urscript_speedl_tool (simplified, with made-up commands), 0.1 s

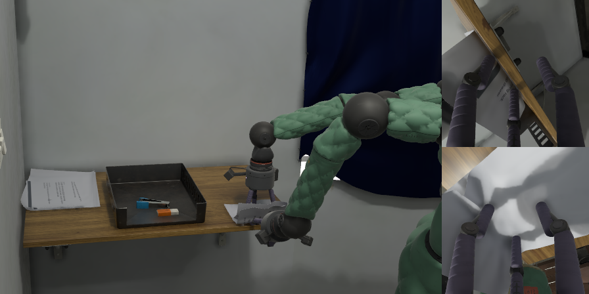R 138 729 1653, 0 100 0, -24 0 97, 61. L 156 745 1592, -22 47 85, 12 88 -46, 61. Camera 1591, 1 30 95, 100 -4 0

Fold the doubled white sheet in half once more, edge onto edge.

right: speedl(in_tool([0.003, -0.009, 0.000, 0.00, 0.00, 0.00]), a=5)
right: rq_move(103)
left: speedl(in_tool([0.007, -0.019, 0.004, 0.00, 0.00, 0.00]), a=5)
left: rq_move(102)
